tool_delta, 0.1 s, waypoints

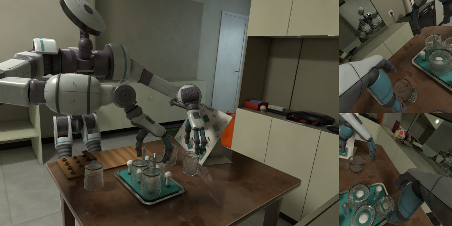R -40 392 879, -1 100 3, 98 2 -21, 82, tips 21 6 153, 34 109 155, 9 109 155. L 143 429 1103, 0 100 1, -40 -1 92, 102, tips 22 3 153, 34 -119 155, 9 -119 155. Base. Camera 572, 2 24 97, 100 -7 0

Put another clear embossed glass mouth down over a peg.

R500500500500500500501t500498500i500501500m500501500 L501500537500500500501t500500500i500500500m500500500 B500500500
